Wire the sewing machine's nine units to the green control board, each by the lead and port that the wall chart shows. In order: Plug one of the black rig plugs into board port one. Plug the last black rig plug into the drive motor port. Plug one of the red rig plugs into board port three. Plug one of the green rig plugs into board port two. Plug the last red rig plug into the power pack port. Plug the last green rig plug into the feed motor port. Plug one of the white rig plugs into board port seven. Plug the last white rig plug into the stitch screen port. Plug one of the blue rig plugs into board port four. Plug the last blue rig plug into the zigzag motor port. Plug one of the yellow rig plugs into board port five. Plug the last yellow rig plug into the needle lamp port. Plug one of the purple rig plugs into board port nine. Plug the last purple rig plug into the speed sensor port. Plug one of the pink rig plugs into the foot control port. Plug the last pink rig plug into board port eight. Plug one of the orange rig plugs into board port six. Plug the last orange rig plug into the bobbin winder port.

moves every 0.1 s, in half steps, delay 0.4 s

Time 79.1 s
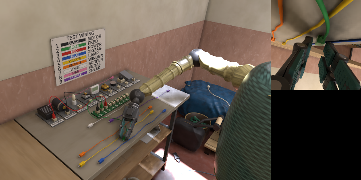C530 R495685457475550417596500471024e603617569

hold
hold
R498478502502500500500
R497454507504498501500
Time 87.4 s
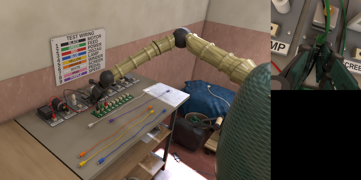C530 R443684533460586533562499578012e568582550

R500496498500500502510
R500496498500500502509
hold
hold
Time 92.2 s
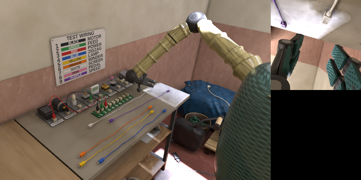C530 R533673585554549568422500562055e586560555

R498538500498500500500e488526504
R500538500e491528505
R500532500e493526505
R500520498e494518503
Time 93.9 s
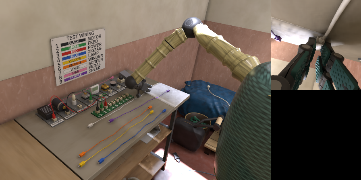C530 R532685585554550568422500563012e582568555

R481456482498520529500e540478512
R481464482496520529500
R481466480496522529500
R481464480496522529500
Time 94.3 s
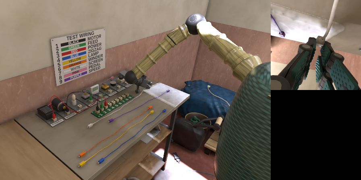C530 R531677583553555564426494567012e585563556

R479464481496520529500
R481466480496520529500e542490512
R481466480498522531500e542494512
R481468480498522529500
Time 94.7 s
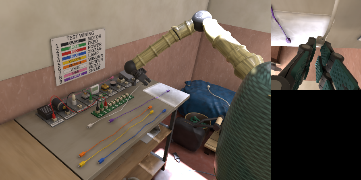C530 R527669579549568554440481578012e594558558

R479468481496520529500
R477470479496520531500
R477472477496522531500
R477476477496522529500e532500510
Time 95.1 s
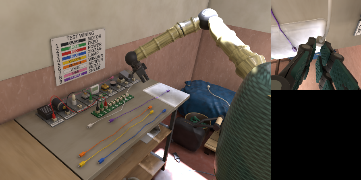C530 R523661575540579546458471586012e602556561

R477480477496520529500e532504512
R477482477498520531500e532502510
R474482475496520531500e527502508
R474486473496520529500e523504507
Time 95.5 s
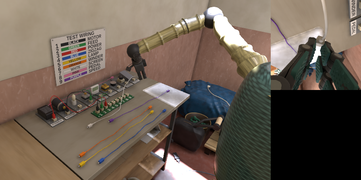C530 R518655571528588538480467592012e609554562

R470488474496520529500e523504507
R470492474496522531500e519504505
R470494472496522531500e517506506
R469498470498520531500e513510506
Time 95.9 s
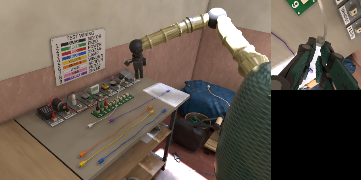C530 R513652566515593533499467594012e615554564

R467502468496520531500
R467504470496520531500
R467506470496520531500
R467508468496520531500
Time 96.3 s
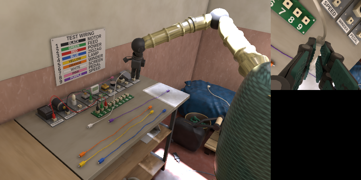C530 R506650560497596529523472593012e619555565

R465510469496522531500e497516505
R465516469498522531500e491520505
R467532470498520529500
R470546474498518527500
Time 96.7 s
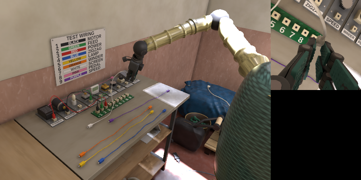C530 R499651554480594529543482589012e620557566

R481562482499512518500
R493568493499504508500
R500554498
R502532500e495522505
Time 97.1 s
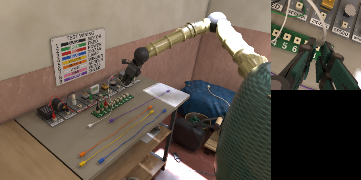C530 R493655548466589531557493582012e618560567

R500512498e499514504
Re500504502
hold
hold
